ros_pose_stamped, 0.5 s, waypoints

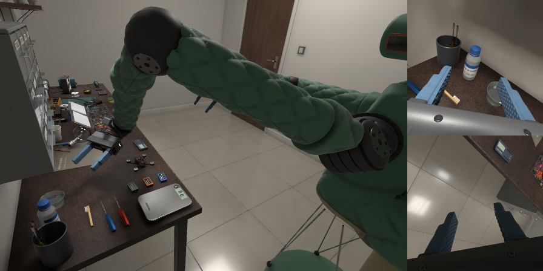R 699 313 249, 39 34 -85, 56 65 52, 56. L 585 841 157, -53 78 -34, 83 56 0, 71. Camera -86 846 586, 72 -51 -46, -55 -83 7
right_pose: {position: {x: 0.6994, y: 0.3132, z: 0.2486}, orientation: {x: 0.343, y: 0.899, z: 0.239, w: 0.128}}
right_gripper: {position: 0.0559}
left_pose: {position: {x: 0.5849, y: 0.8407, z: 0.1572}, orientation: {x: -0.384, y: -0.722, z: -0.268, w: 0.509}}
left_gripper: {position: 0.0707}

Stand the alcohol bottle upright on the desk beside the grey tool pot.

finished: true
